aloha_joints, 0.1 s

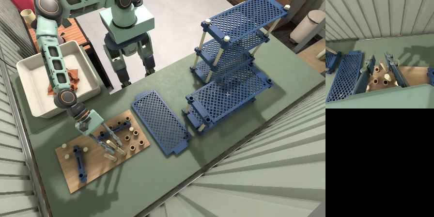R joints 77 73 58 74 -12 29 -66, 651 -385 998, 74 20 -64, 26 -97 -1, 35. Torso joints 444. Base. Camera 887 -286 1738, -34 23 -91, 53 84 1
[1.350, 1.275, 1.010, 1.297, -0.210, 0.509, -1.147, 0.25, 0.444, 0.000, 0.000, 0.000]

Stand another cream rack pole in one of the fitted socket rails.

[1.347, 1.291, 1.006, 1.293, -0.214, 0.501, -1.155, 0.25, 0.444, 0.000, 0.000, 0.000]
